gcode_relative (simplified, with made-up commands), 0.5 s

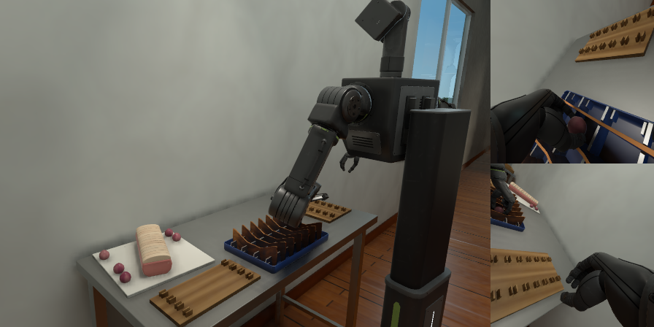R 437 -370 191, 18 19 -97, 68 68 26, 15, tips 13 26 105, 18 54 105, 4 53 105, -11 54 102, -24 55 91. L 342 68 54, 0 0 -100, -96 26 0, 17, tips 12 -19 104, 13 -59 106, 5 -38 54, -8 -35 48, -18 -35 44. Base. Camera -502 958 572, 78 -59 -23, -60 -80 2

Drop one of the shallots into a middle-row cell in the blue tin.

T1 G91 G1 X0.0 Y0.0 Z0.0 A0.0 B0.0 C0.0 S15.2
T2 G91 G1 X-0.3 Y0.2 Z-0.2 A0.0 B0.0 C0.0 S20.8
T2 M100 (thumb) -0.7 10.6 1.6
T2 M100 (index) -1.1 -11.3 1.7
